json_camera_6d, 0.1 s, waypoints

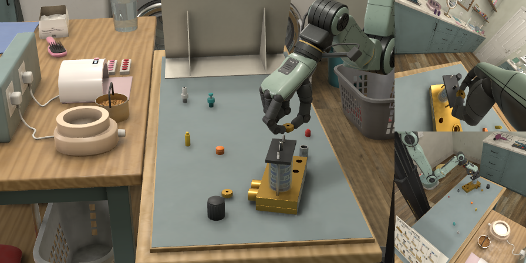R 196 -2 1437, 4 90 43, -85 26 -46, 9, tips 23 36 128, 24 74 131, 8 54 76, -14 51 67. Base. Camera 808, -3 -90 -44
{"arm": {"position": [0.196, -0.002, 1.437], "rotation": [0.526, 0.348, -0.776, -0.849, 0.259, -0.460], "gripper": 0.009, "thumb": [0.023, 0.036, 0.128], "index": [0.024, 0.074, 0.131], "middle": [0.008, 0.054, 0.076], "ring": [-0.014, 0.051, 0.067]}, "base": [0.000, 0.000, 0.000]}

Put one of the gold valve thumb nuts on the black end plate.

{"arm": {"position": [0.191, 0.002, 1.445], "rotation": [0.489, 0.366, -0.792, -0.872, 0.244, -0.425], "gripper": 0.000, "thumb": [0.023, 0.038, 0.126], "index": [0.025, 0.068, 0.128], "middle": [0.008, 0.053, 0.077], "ring": [-0.013, 0.050, 0.069]}, "base": [0.001, 0.000, 0.000]}
